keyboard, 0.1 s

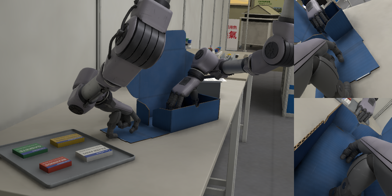R 152 406 1405, 0 100 -1, -79 -1 -62, 70, tips 15 2 124, 24 86 125, 5 87 124, -15 89 122, -37 89 109. L -63 421 1195, 7 99 8, -69 10 -71, 30, tips 16 -15 108, 24 -76 110, 5 -43 75, -11 -40 66, -27 -38 59. Base. Camera 1242, 1 24 97, 100 -3 0

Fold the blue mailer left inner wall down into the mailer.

R> a1 x2 L> r4 w1 i3 l2 x2
